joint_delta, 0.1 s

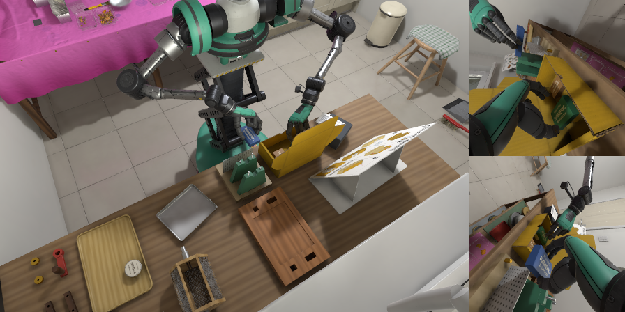R joints 10 64 -18 135 68 -51 -55, 411 -154 968, 58 -1 -82, 1 100 0, 45, tips 13 16 124, 24 76 125, 7 76 125, -10 43 56, -22 42 50. L joints 62 54 -81 114 56 -34 -36, 479 64 895, 57 -1 -82, 0 100 -1, 66, tips 15 -6 124, 23 -87 125, 7 -88 126, -10 -40 66, -21 -39 60. Torso joints 300. Base. Camera 970 -570 1883, -46 29 -84, 49 87 3

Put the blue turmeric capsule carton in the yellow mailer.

R593378385461387443538485t501512499i499495500m500494499r500499500l501500500 L568538504525671464361479t500488500i500513500m500512500r500500500l500500500 B500500500
